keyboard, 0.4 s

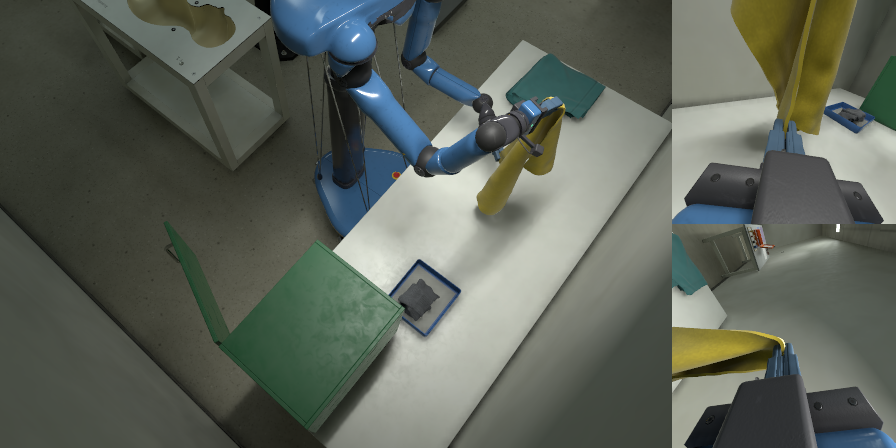R 543 1126 831, 85 12 52, 10 -99 6, 3. L 538 1607 959, 18 10 -98, -98 0 -18, 6. Base. Camera 2608, -3 92 40, 100 3 0

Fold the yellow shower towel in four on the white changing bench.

R> a6 f2 s8 i1 e4 j2 x3 L> d15 r22 s2 i3 l4 x6
